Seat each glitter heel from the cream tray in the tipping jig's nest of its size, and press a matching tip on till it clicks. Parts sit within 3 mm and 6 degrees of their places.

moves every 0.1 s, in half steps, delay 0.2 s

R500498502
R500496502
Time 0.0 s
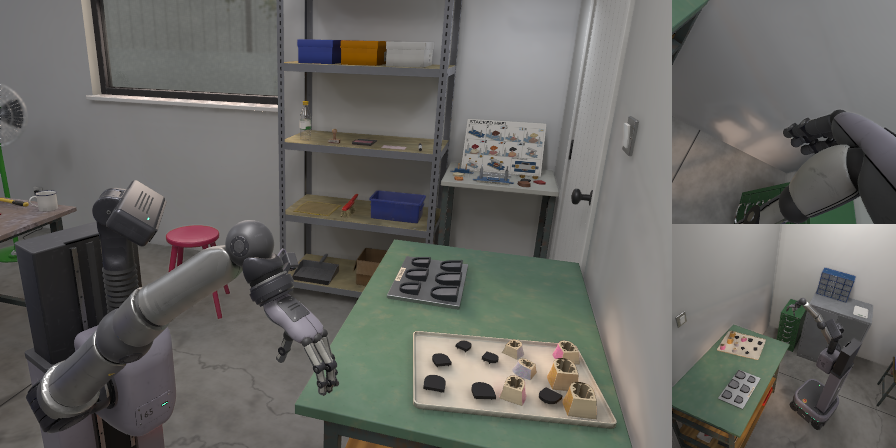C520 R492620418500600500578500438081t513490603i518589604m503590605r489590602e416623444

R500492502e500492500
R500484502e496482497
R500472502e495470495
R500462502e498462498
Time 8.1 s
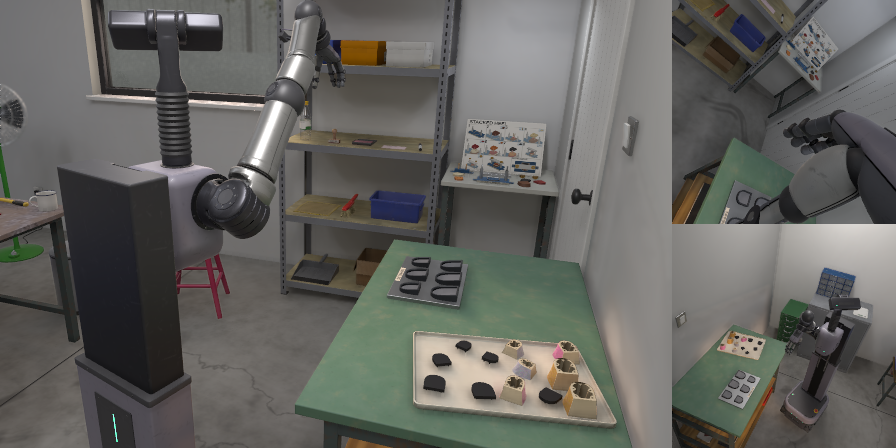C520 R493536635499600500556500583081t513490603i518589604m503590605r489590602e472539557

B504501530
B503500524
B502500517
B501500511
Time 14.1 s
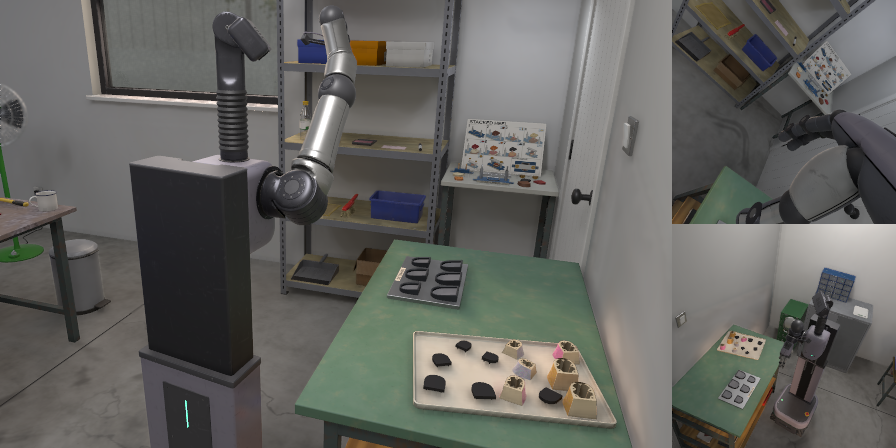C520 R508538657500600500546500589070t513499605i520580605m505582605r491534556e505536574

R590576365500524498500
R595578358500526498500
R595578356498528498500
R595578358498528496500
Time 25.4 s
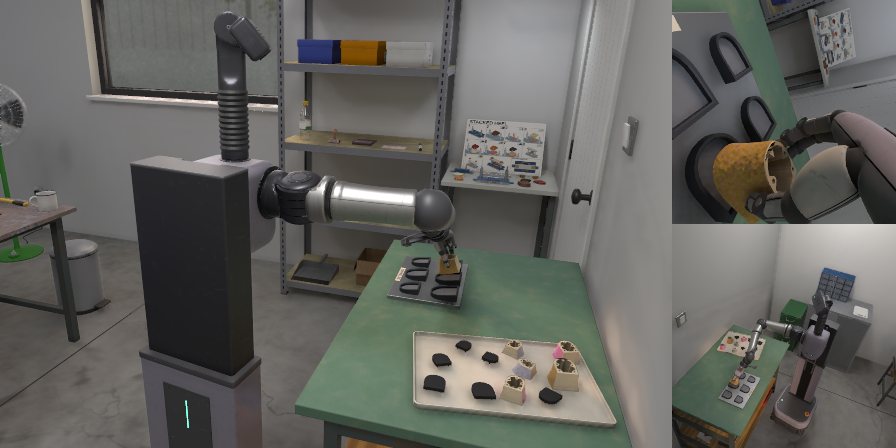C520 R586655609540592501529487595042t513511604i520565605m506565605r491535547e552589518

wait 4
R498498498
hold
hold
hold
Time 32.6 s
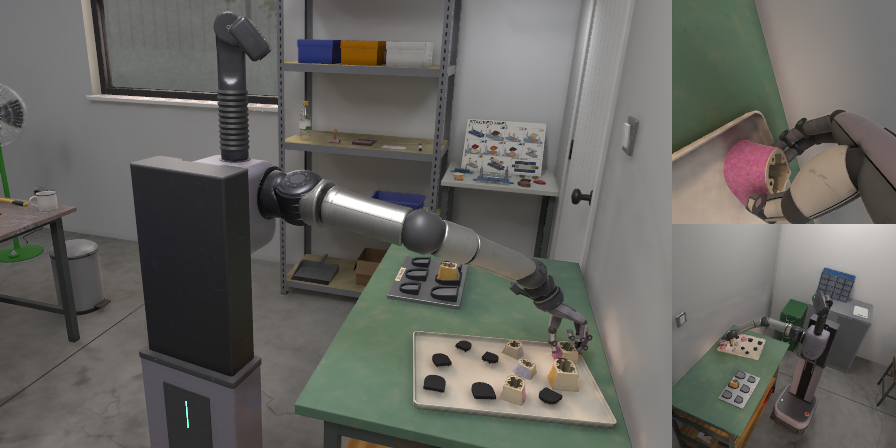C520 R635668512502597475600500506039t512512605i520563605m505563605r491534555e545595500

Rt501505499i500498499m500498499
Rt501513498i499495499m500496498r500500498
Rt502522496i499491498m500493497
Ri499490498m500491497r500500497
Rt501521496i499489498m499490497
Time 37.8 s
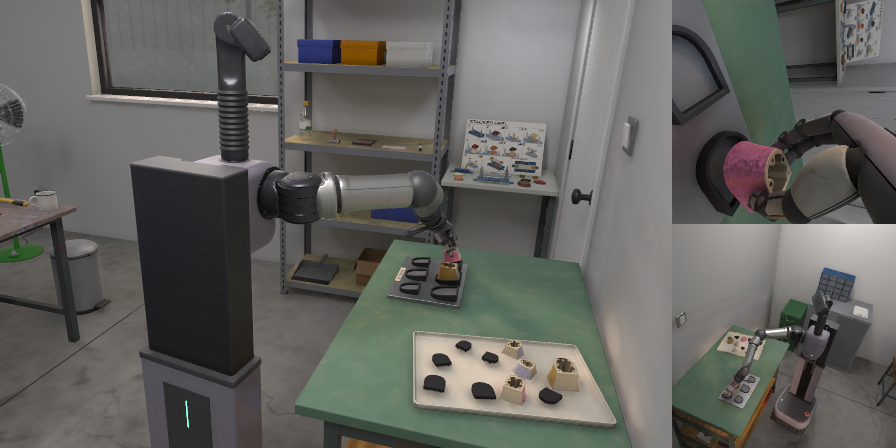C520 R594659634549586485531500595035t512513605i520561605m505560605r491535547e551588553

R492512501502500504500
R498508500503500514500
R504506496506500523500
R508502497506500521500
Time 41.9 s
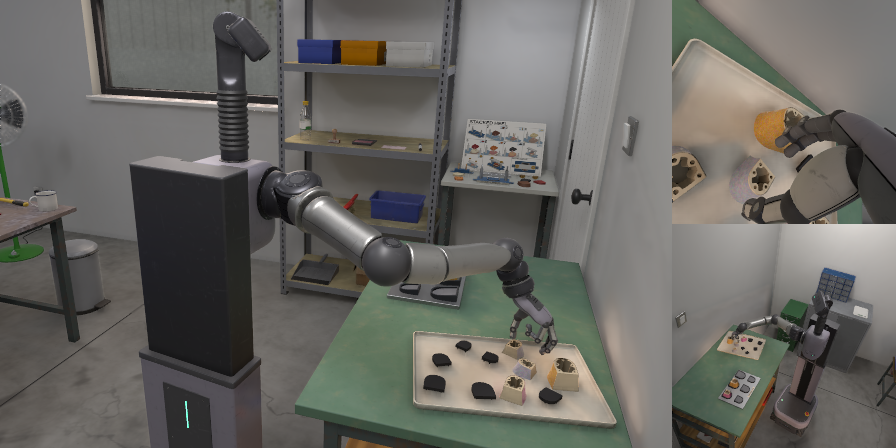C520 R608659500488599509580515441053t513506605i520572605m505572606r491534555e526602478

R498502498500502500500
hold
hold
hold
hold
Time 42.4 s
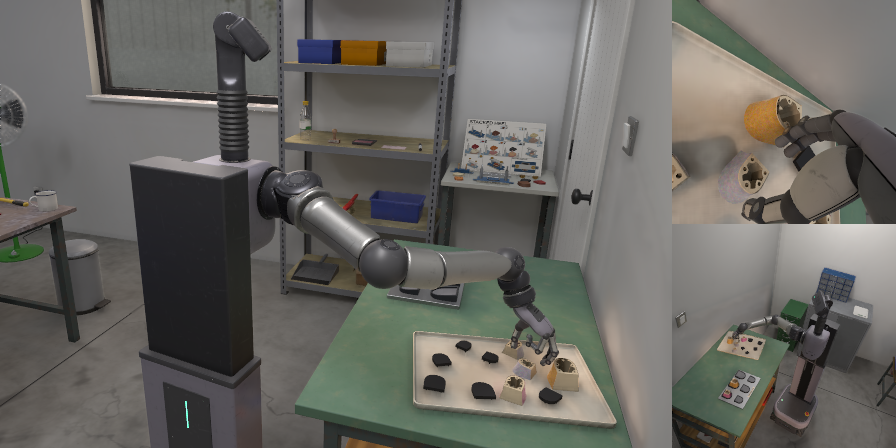C520 R608661497488599510577515438053t513506605i520572605m505572606r491534555e525603478

hold
R499498506
hold
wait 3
R500512504t500504500i500495500m500495500
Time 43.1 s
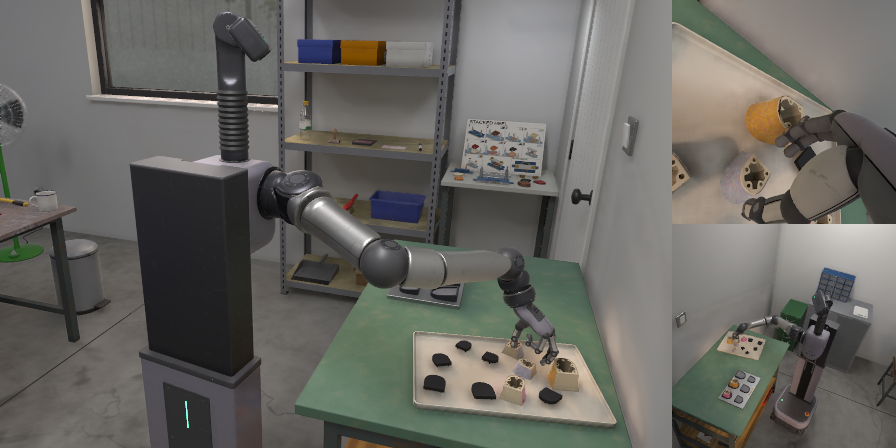C520 R608661497488599510577515438053t513506605i520572605m505572606r491534555e525603478

R498526504500502500500
R497538506t500504500i500495500m500495500
R495540506t500504500i500495500m500495500
R495534506t500504500i500495500m500494500
R496524504t500504500i500495500m500494500
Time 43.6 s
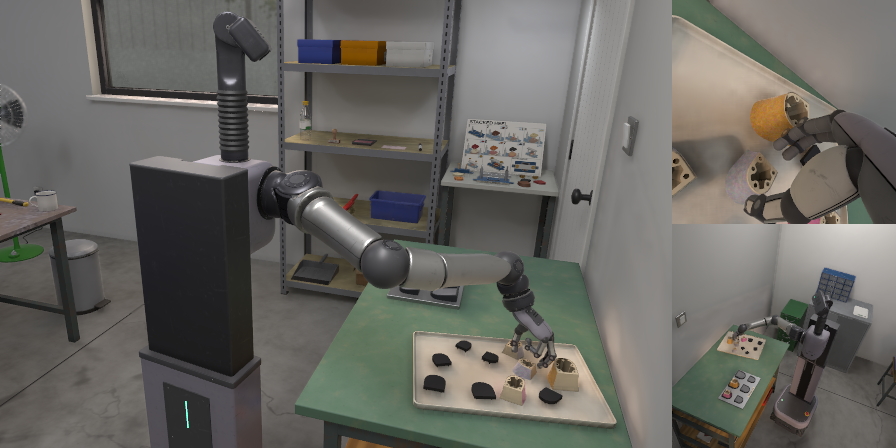C520 R608665497488599510576516437045t513510605i520567605m505568606r491534555e525604478

Rt500504500i500495500m500494500
R498504502t500504500i500495500m500494500
Rt500501500i500499500m500499500
Rt500508499i500497500m500497499
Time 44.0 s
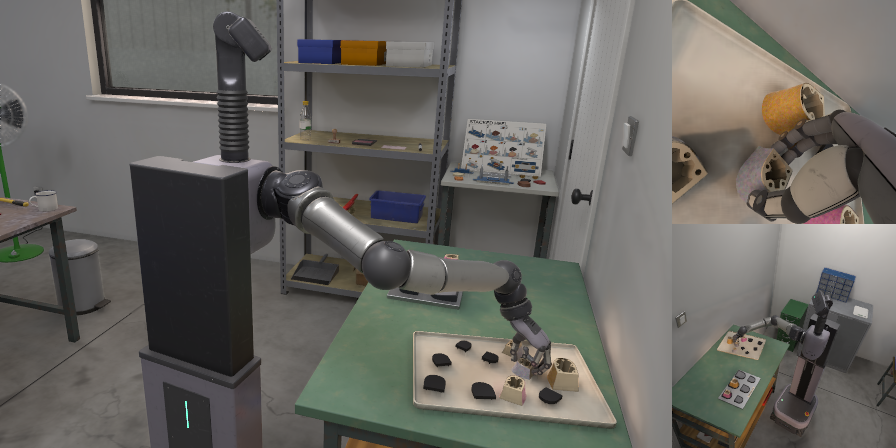C520 R608669498488599510576515437035t513514605i520562605m505561606r491534555e526604479

Rt501516497i499494499m500494498r500500498
Rt501521495i499491498m500490497
Rm500490496r500500497
Rt501521495i499489497m500488496
Rr500500498
Rr500500498
R498494502
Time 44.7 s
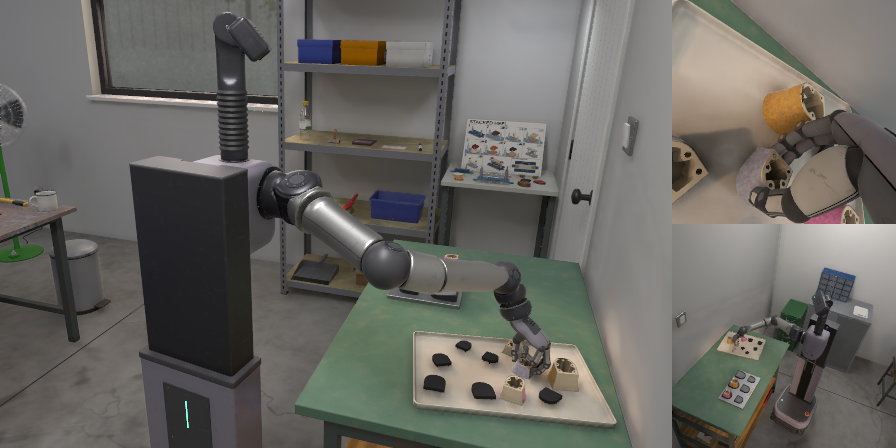C520 R607669498489599510576515437031t513516605i520559605m505559605r491534552e526604479

R498484502r500500498
R498464502
R500436502r500501498
R495418506
R491410515500498498500e491494491
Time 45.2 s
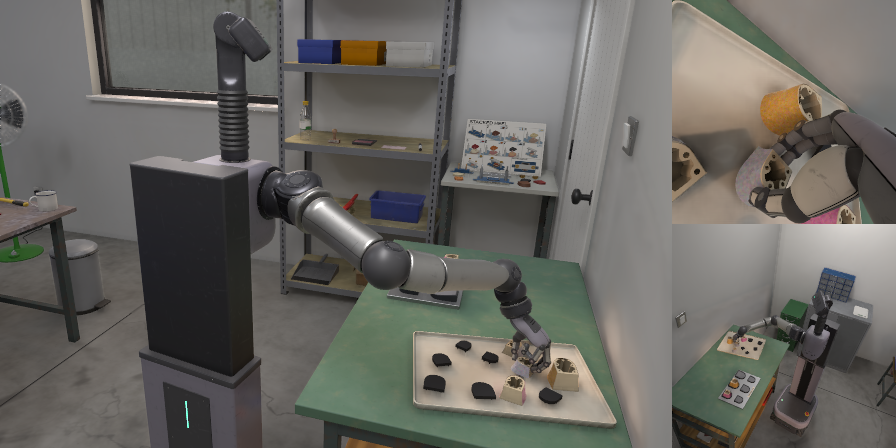C520 R607667498488599510576516437030t513516605i520559605m506559605r492534550e525604479

R481422534498496498500r500501499
R467442561498494496500
R452464592498490496500
R437482619501486494500
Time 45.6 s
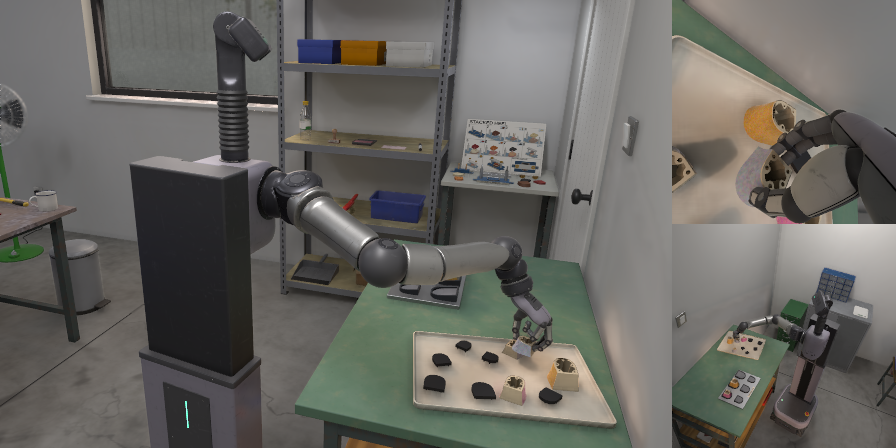C520 R606654500489599510577515438030t513516605i520559605m506559605r491535548e524603477

R426492638501484492500
R421498650501484492500
R416500653501484492500
R418500655501484492500
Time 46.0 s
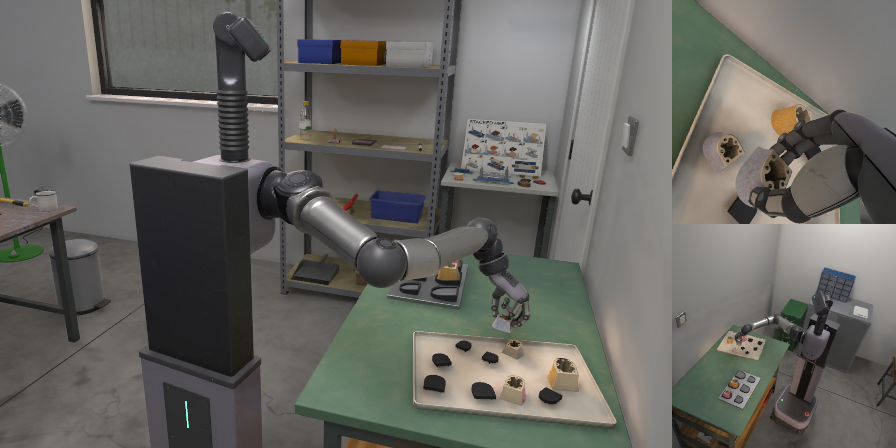C520 R599650514491599509581512442030t513516605i520559605m506559605r491535548e523602477

R416498655503484492500
R416498653503482490500
R416498653503482492500
R416500653503482492500
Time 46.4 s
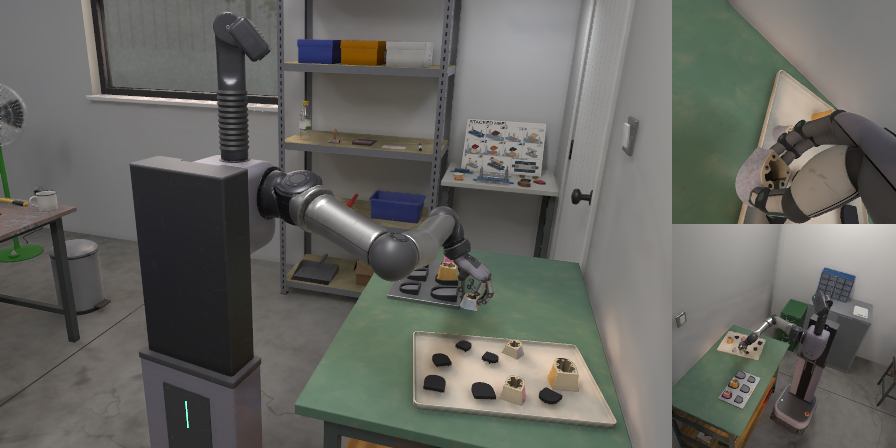C520 R585650541496600508587508451030t513516605i520559605m506559605r491535548e530600482

R418502653503484492500
R419506651503484492500
R424518640503484492500
R431536624503486494500
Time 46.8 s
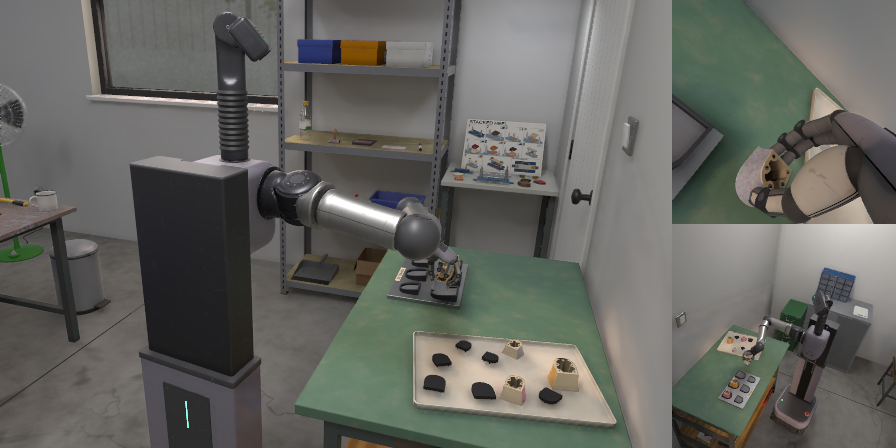C520 R573650563500600509591504459030t513516605i520559605m506559605r491535548e544595497

R443548599503488494500
R458546571
R474534544
hold
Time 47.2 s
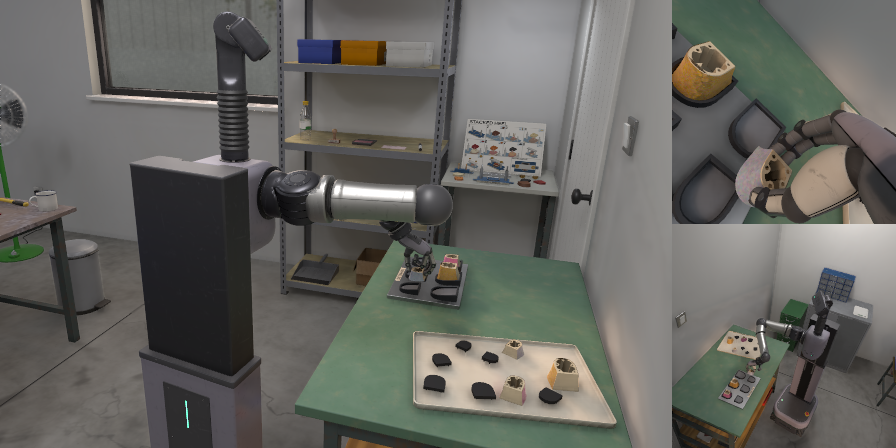C520 R560655588504599511594500467030t513516605i520559605m506559605r491535548e553586522

R493506507t502522495r500501499
hold
hold
hold
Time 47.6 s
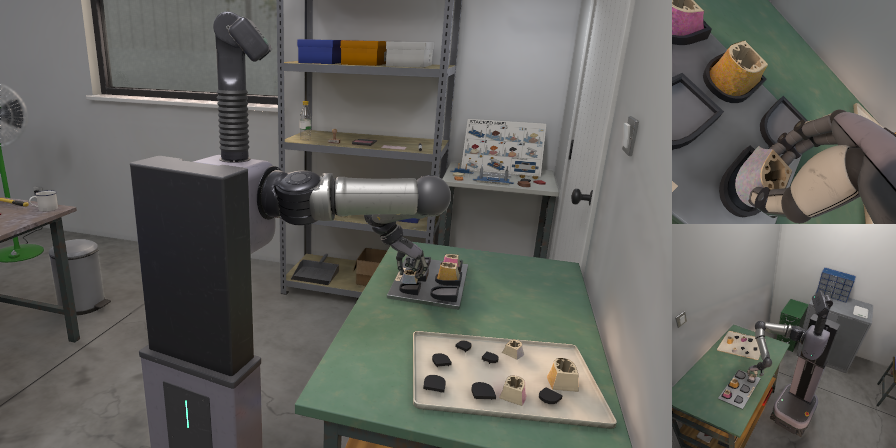C520 R557660593504599511595499468030t513516605i520559605m506559605r491536547e553585530

hold
hold
R498498498
hold
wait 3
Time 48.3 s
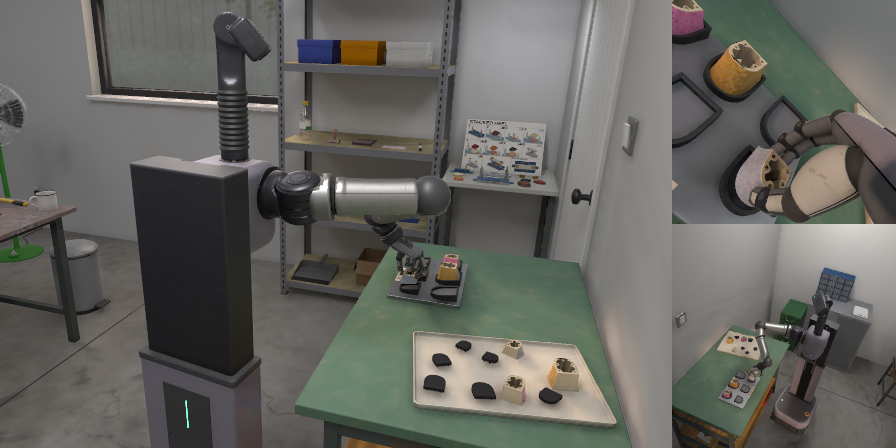C520 R557660593504599511595500469030t513516605i520559605m506559605r491536547e553585530

R502510502
R504520500
R504524500
R502522498
R498516498
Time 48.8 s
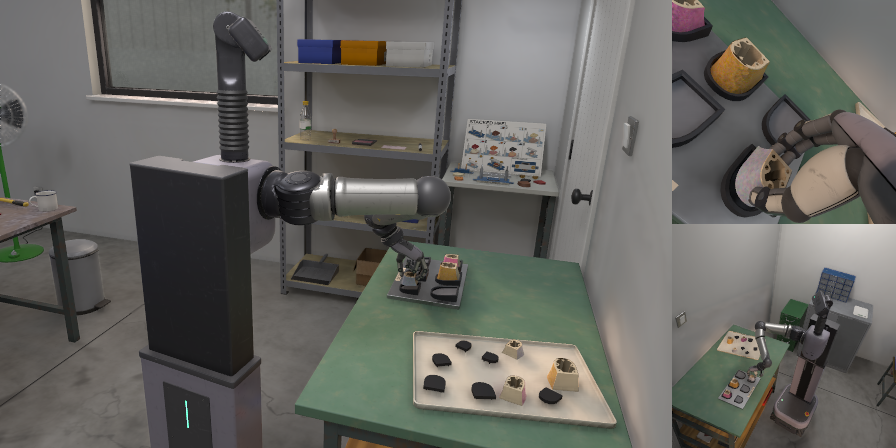C520 R557661593504599511595500469030t513516605i520559605m506559605r491536547e553586531

R496512496496500500500
R498510500486500503500
R501510506477500506500
R501506508479500506500
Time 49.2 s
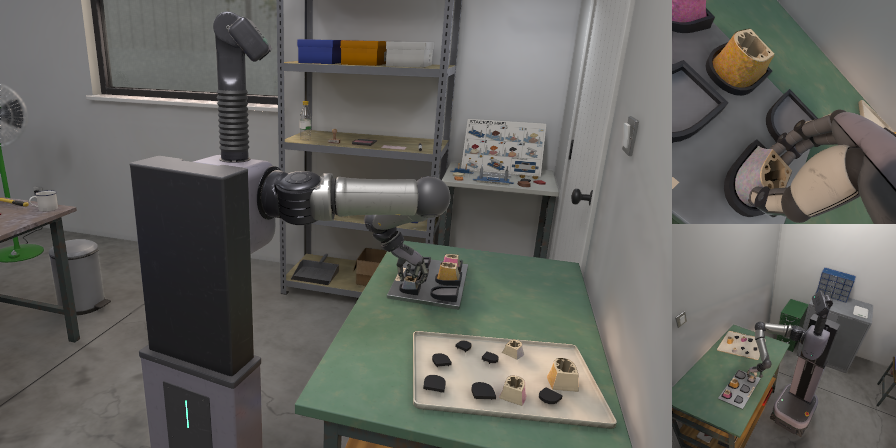C520 R558664593504599511595499469030t513516605i520559605m506559605r491536547e553586532

hold
hold
R498500502498500502500
hold
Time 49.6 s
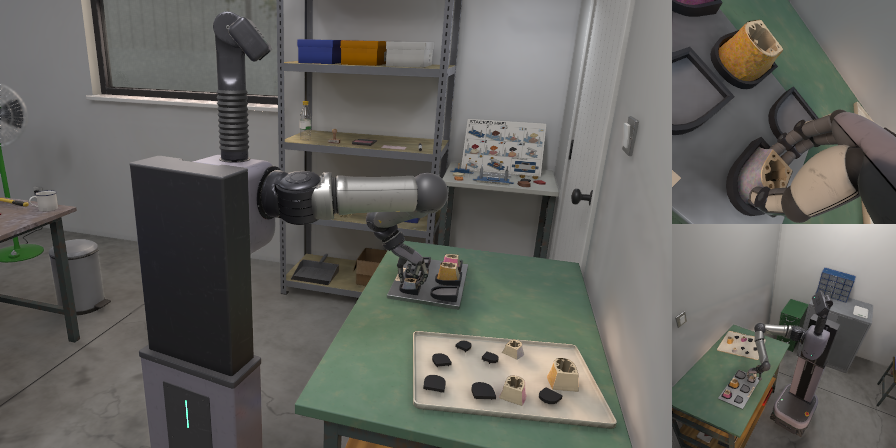C520 R558665593501600500595499469030t513516605i520559605m506559605r491536547e553586537

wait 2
Rt501511498i500495499m499494499
R498498500t500499500i500499500m500499500
Rt500498500i500502500m500501500
R496494502t500498500i500503500m500503500
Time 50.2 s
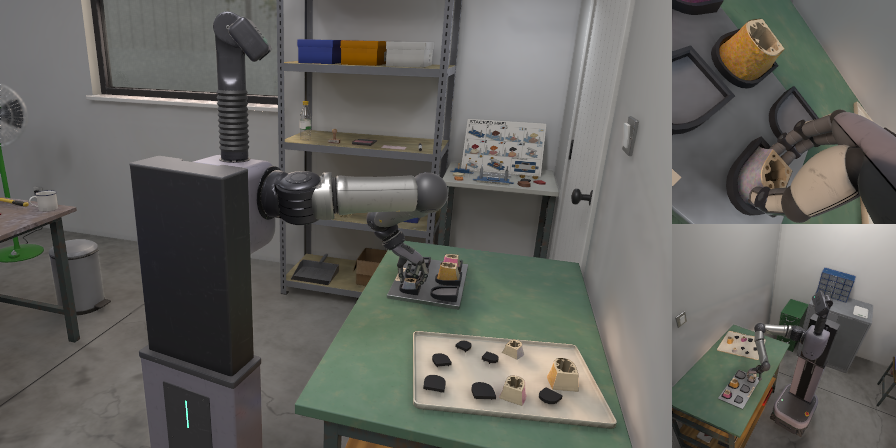C520 R558665593500600500595499469031t513516605i520559605m505559606r491536547e553586537

R496486500t500498500i500504500m500504500
R498474498500502500500t500494500i500508500m500509500r500499502
R503458484500508500500t500489499i500514500m500514499r500499504
R509446465500516500500r500499504
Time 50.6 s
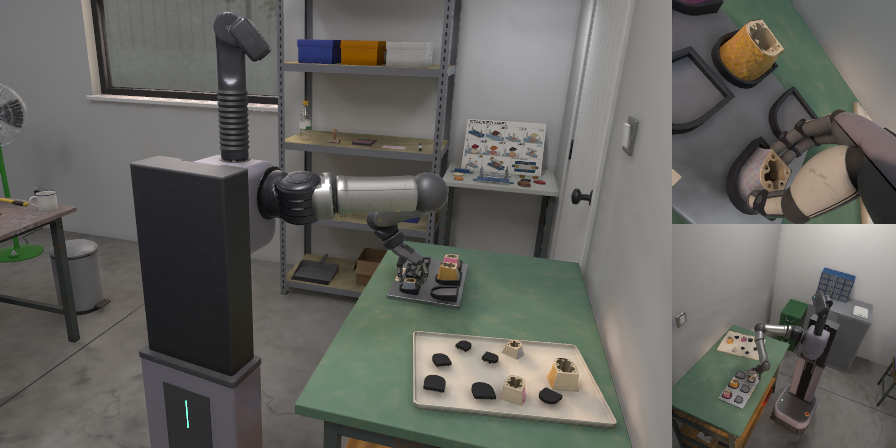C520 R558665593500600500595500469037t513513605i520562605m505562606r491536547e553585537

R518450435502528502500r500499505
R526464406502540502500r500499504
R537482377504554504500t499500500r500499504
R543492357504564504500
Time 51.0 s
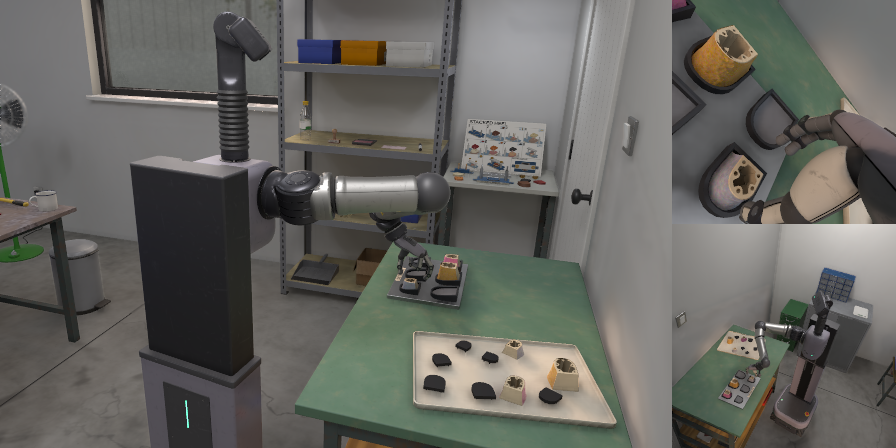C520 R559658589500600500592500462060t513503604i520575605m505575605r492535551e553584530

R546498345504568504500
R546498339504570504500
R546498337504570504500e433552374
R546500337506572505500
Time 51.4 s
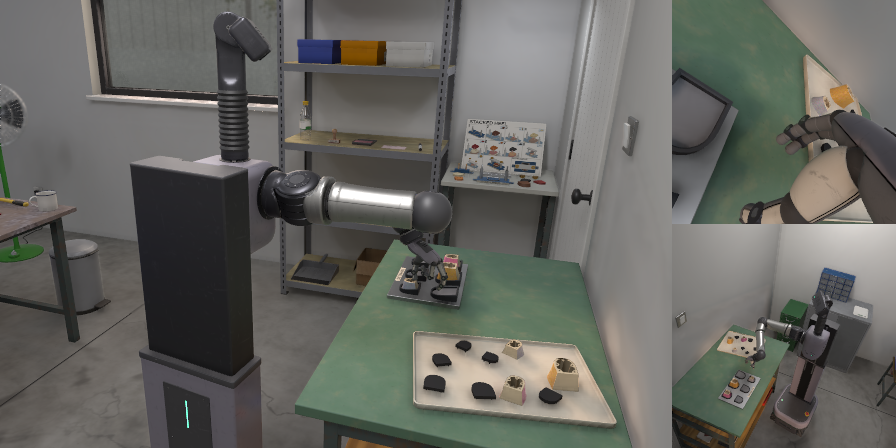C520 R566655567498600503575504434061t512503604i520576605m505576605r492534555e550590509

R548500338504572502500
R548500338506572503500e431512418
R546500337504572502500e440492432
R546500337506572501500e449478445
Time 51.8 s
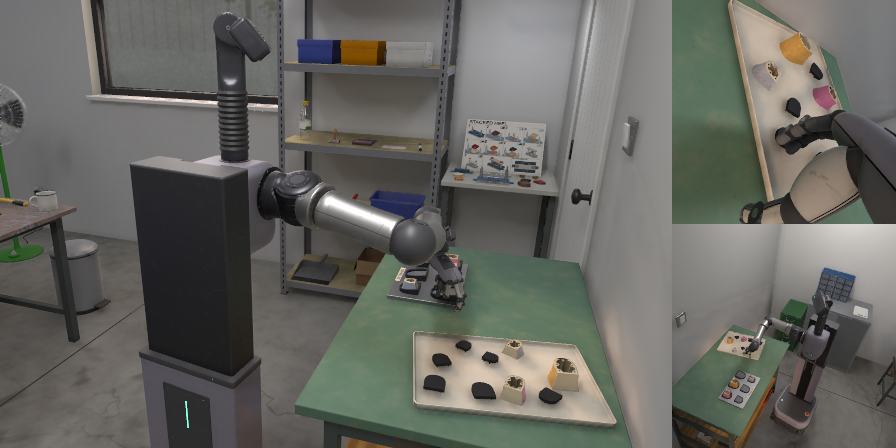C520 R573655544497600507548507412061t512503604i520576605m505576605r492534555e538598490

R548498338504570498500e457480458
R548498340506570499500e467486469
R548498342506570499500e476496480
R544498345506568499500
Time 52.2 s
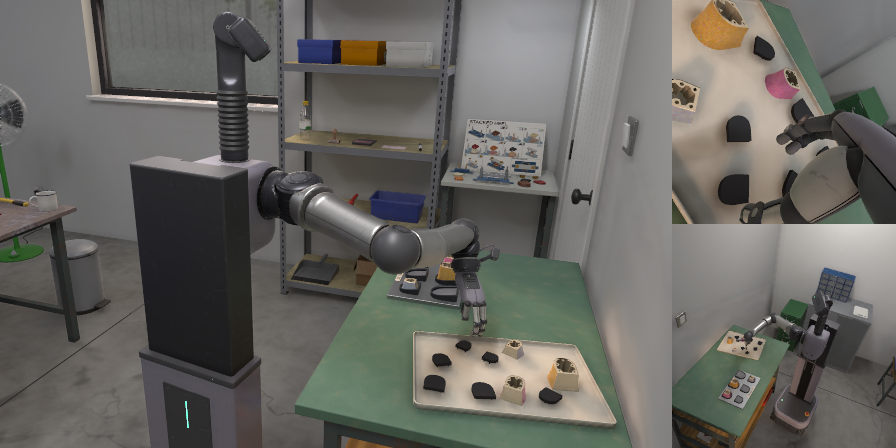C520 R582656514499599512504512401061t512503604i520576605m505576605r492534555e529597480

R540504361504562498500
R532512382502552496500
R525522416500538498500
R517524443500526498500
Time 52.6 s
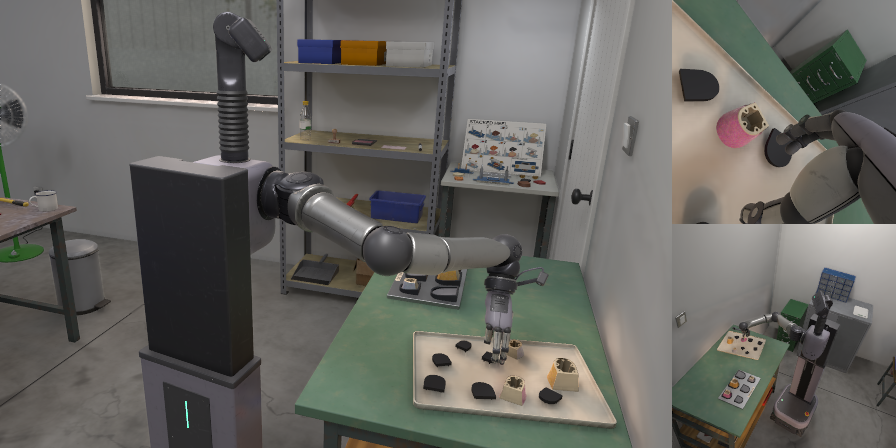C520 R590656488505599515466516407061t512503604i520576605m505576605r492534555e526597477

R509518471
hold
hold
hold
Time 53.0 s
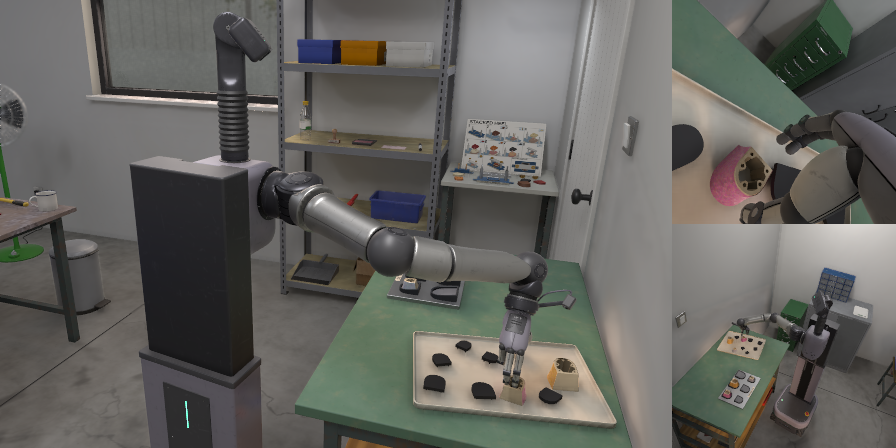C520 R594659476508599515450517415061t512503604i520576605m505576605r492534555e528598479

hold
hold
hold
R500500504
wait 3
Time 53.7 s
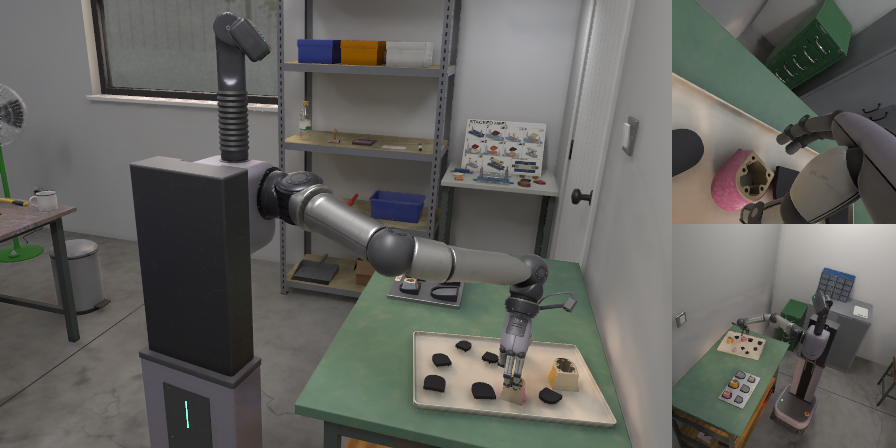C520 R594660476509599514449517415061t512503604i520576605m505576605r492534555e528598479

hold
R502510504500502500500t500507500i500495500m500495500
R503524506
R505536508i500495500m500495500
R503538508t500505500i500495500m500495500
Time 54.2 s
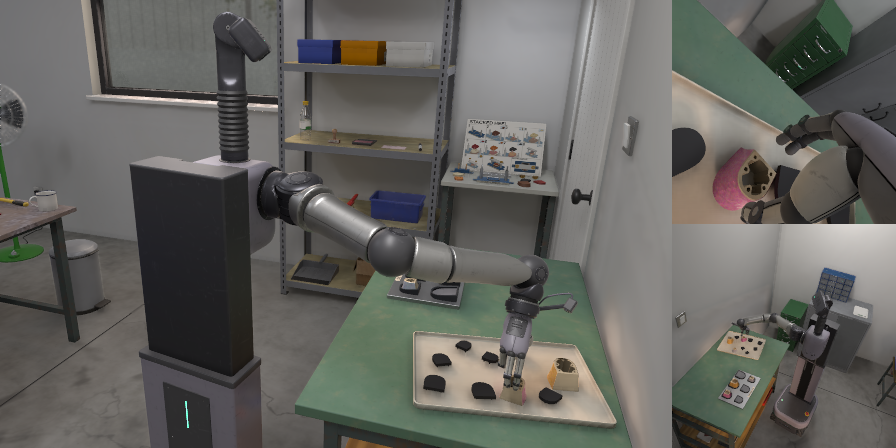C520 R594660476509599514449517415059t512504604i520575605m505575605r492534555e528598479

R501532508t500505500i500495500m500495500
R501522506i500495500m500495500
Rt500504500i500495500m500495500
R500504502t500500501i500495500m500495500
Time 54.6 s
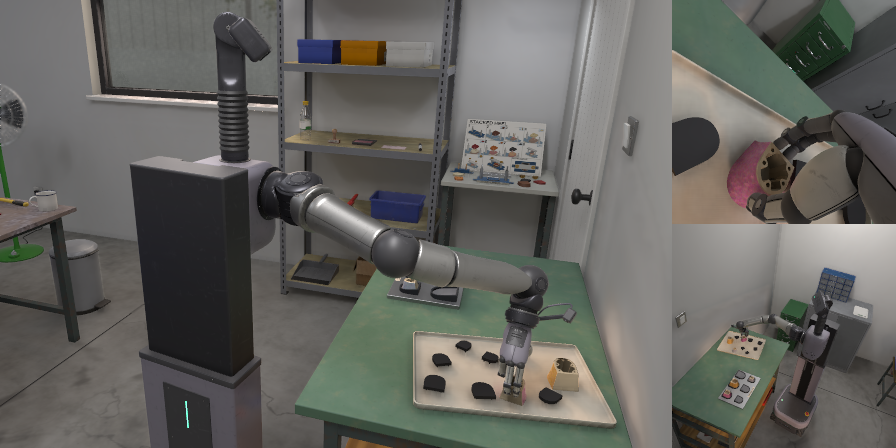C520 R595666477509599514449517416044t512511604i520568605m505568605r492534555e530599481

Rt501504500i500498500m500499500
Rt501513498i499496499m500497499r500500498
Rt502522496i499494499m500494499
Ri499492499m500493498r500500498
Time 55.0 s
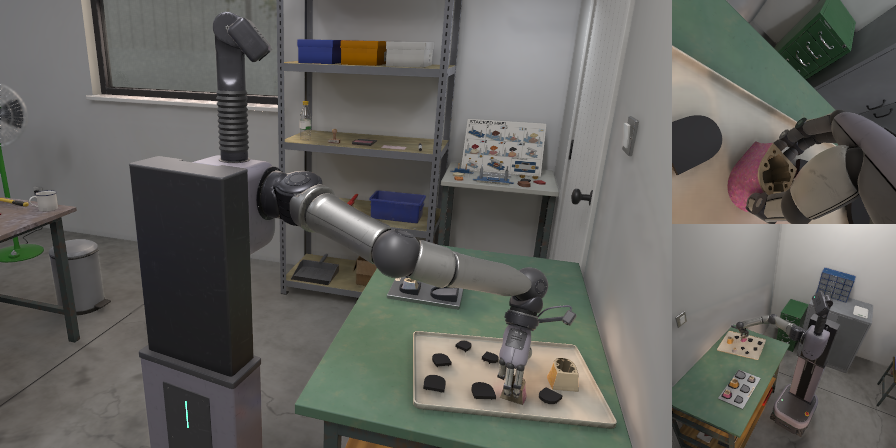C520 R595668477509599514449517416040t512512605i520564605m505565605r492534555e531600482

Rt502521496i499490499m500491498r500500498
Rr500500498
Rr500500498
Rt501521495r500500498
R498496502
R498486502r500500498
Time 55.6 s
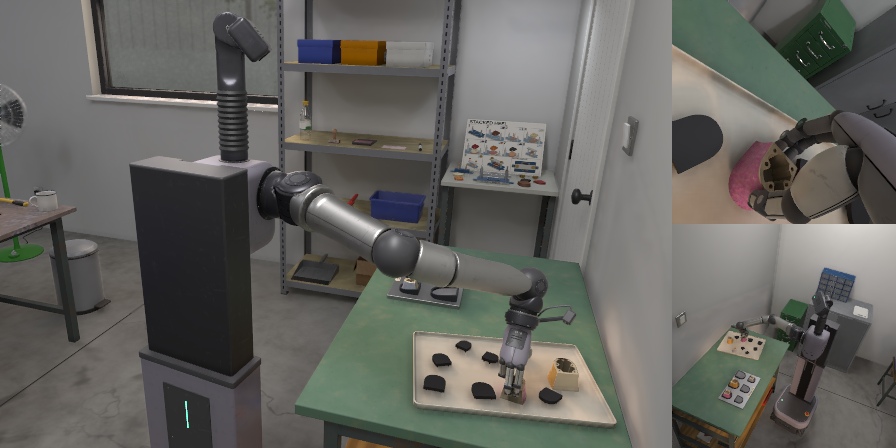C520 R595668478509599514449517416038t513514604i520564605m506565605r492534551e531600482

R497466506500498500500
R494438518500494498500t501520496m499490498r500501498
R489412539502486496500
R482396567505476494500
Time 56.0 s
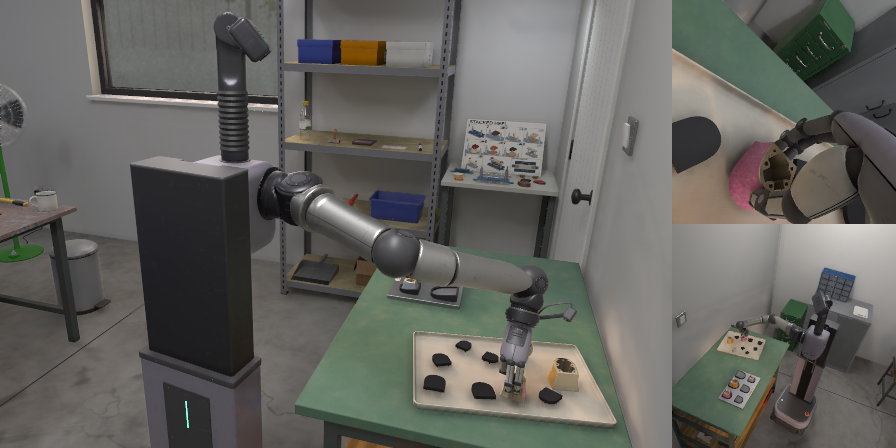C520 R595665478509599514449517416037t512515604i520565606m506565605r492534549e530599482

R475400598506464495500e480456478
R471416628509454493500r500501499e487450485
R467440650511446493500
R464466663512440495500
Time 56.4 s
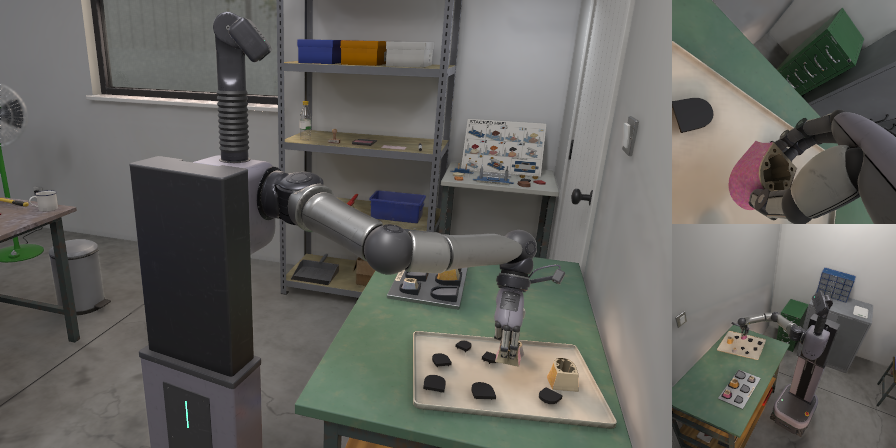C520 R592649489510598518462521410037t512515604i520565606m505565605r492535548e526596478

R463484667512438495500
R463494669510436497500
R463498669506438497500
R463498669504438496500
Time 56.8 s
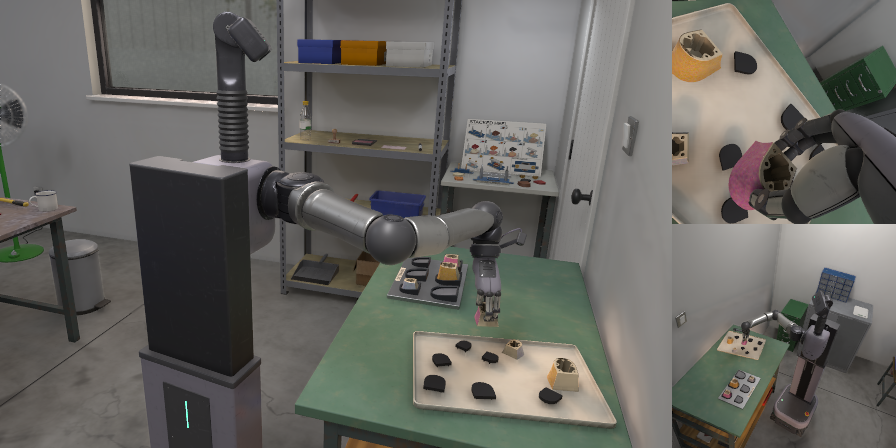C520 R587644515506596527494527404037t512515604i520565606m505565605r492536547e527591478

R463498669502438496500
R463498669498438496500
R463498671497438494500
R463498671493438491500
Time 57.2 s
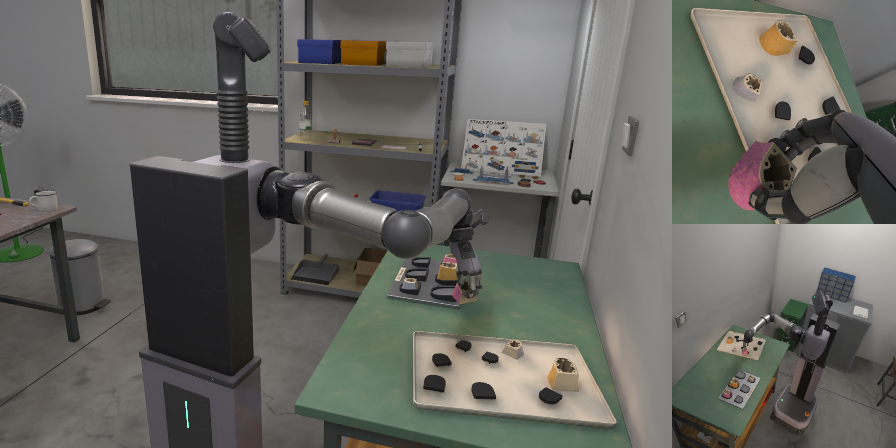C520 R581643543497596529529529409037t512515604i520565606m505565605r492536547e535591485

R463498671491440489500
R461498669489440487500
R461498669489440483500
R459500669490440481500
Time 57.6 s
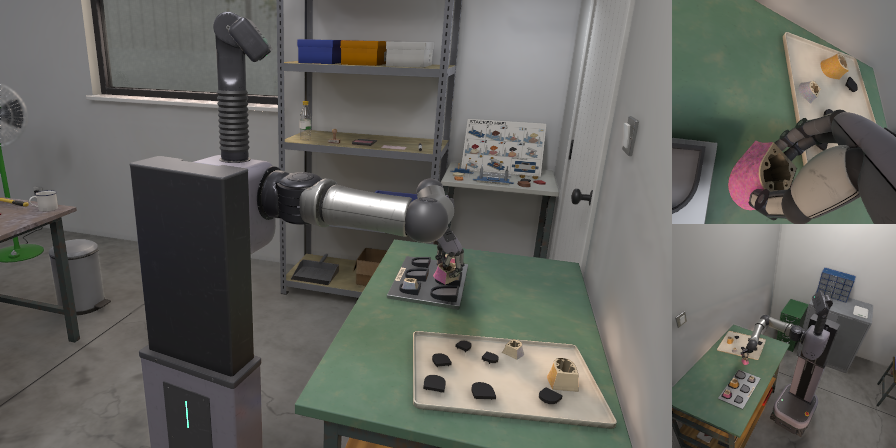C520 R575644570493597523560523423037t512515604i520565606m505565605r492536547e547590502

R460508665490442479500
R462522659490444477500
R466542640492452479500
R472562612496460482500
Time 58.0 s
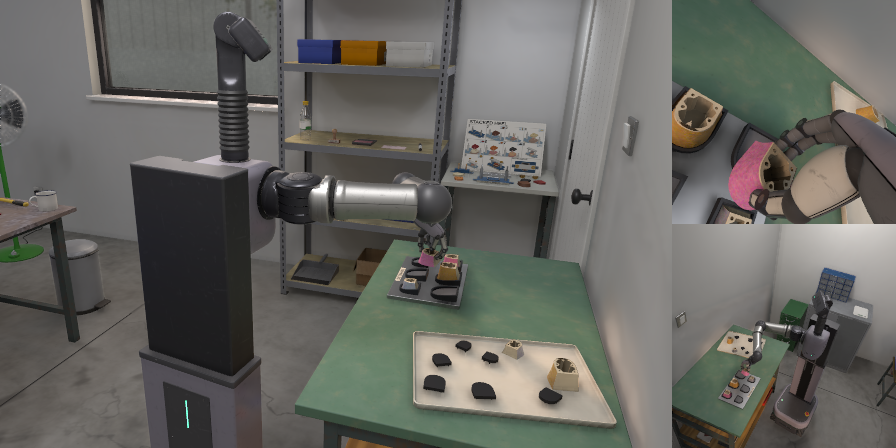C520 R570644594496599516581513443037t512515604i520565606m505565605r492536547e553588526

R479568576499472488500
R488558543501484492500
R494540520500492496500e494524522
Re497516508
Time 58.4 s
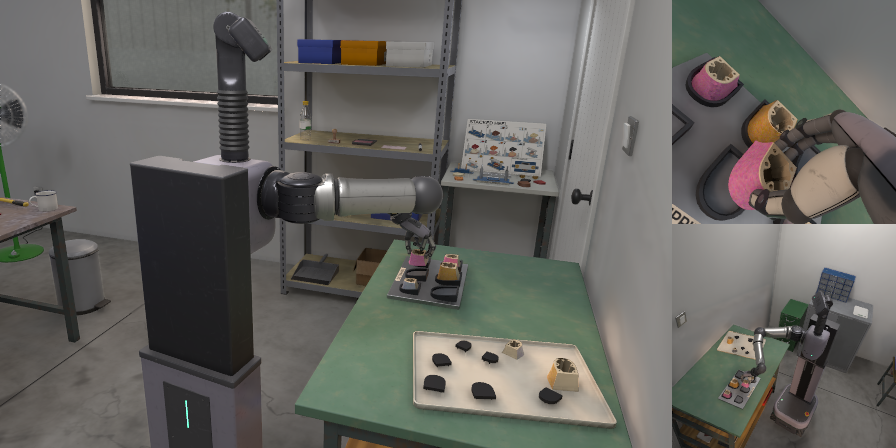C520 R565654615503599511594501465037t512515604i520565606m505565605r492536547e552589545

hold
hold
hold
hold
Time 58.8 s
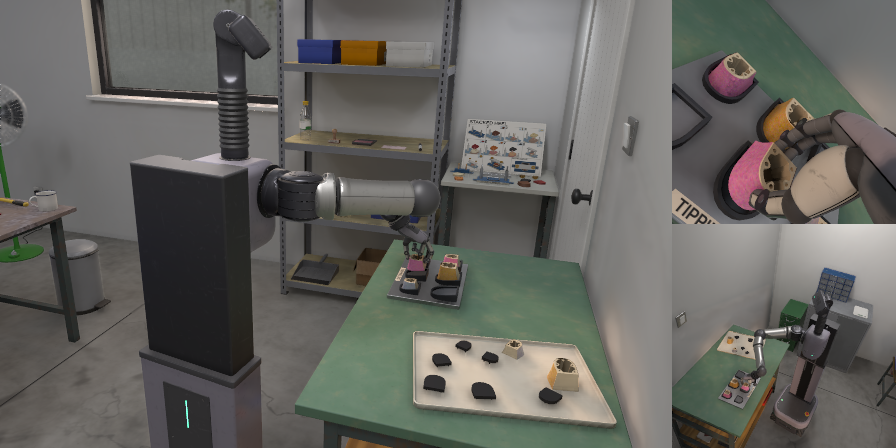C520 R565658617504599511595500468037t512515604i520565606m505565605r492536547e552592548

hold
R496498498
R496498496
hold
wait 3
